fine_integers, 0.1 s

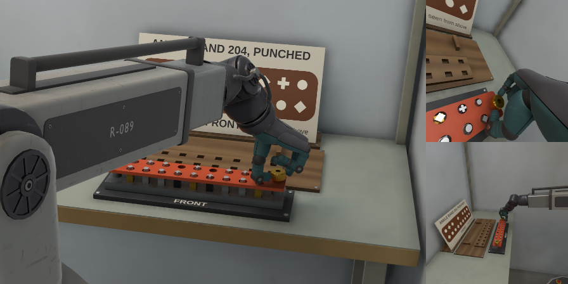R 721 14 47, 1 1 -100, 85 -52 0, 12, tips 15 25 106, 17 70 106, 7 33 71, -8 29 65, -17 31 57. Base. Camera -280 -465 604, 78 48 -41, 53 -84 3
72106,1437,4688,-27381,-15321,-147,1165,1490,2460,10557,1748,6971,10600,660,3280,7135,-760,2852,6538,-1705,3074,5737,0,0,0

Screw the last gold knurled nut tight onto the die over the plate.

72110,1436,4684,-27385,-15317,-146,2318,1545,1839,10568,1671,7818,10502,661,3435,8275,-846,3052,7382,-1711,3132,6502,0,1,0
